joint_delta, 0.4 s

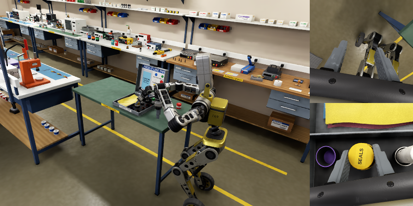R joints 87 11 -96 49 66 -58 49, 703 -100 52, 58 -2 -82, -3 -100 0, 40. L joints 145 79 -109 120 118 -115 61, 291 339 251, 0 0 -100, 26 -97 0, 51. Torso joints 318. Base. Camera -231 1607 1019, 36 -82 -44, -90 -42 5

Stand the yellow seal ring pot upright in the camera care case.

R500500499503499499503516 B500500500
